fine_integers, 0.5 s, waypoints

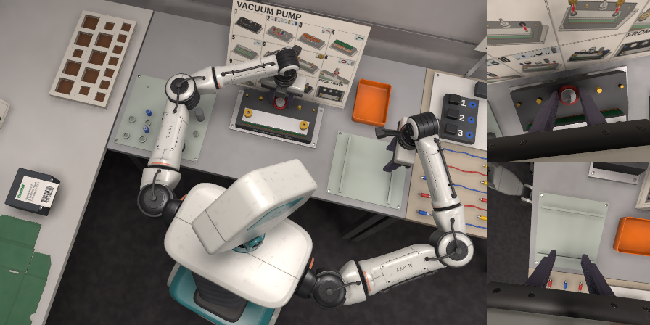R 490 -277 982, 0 0 -100, 98 22 0, 56. L 546 105 902, 0 0 -100, 18 -98 0, 45. Base. Camera -69 -76 2267, 26 14 -96, 45 -89 -1
48952,-27698,98240,-19577,-24522,20,5636,54569,10533,90202,-31276,-2911,57,4468,0,0,0

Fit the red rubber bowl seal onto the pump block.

48951,-27700,98240,-19449,-24579,-66,5636,54588,10532,90168,-31289,-2888,-3,5968,-1,-1,-2
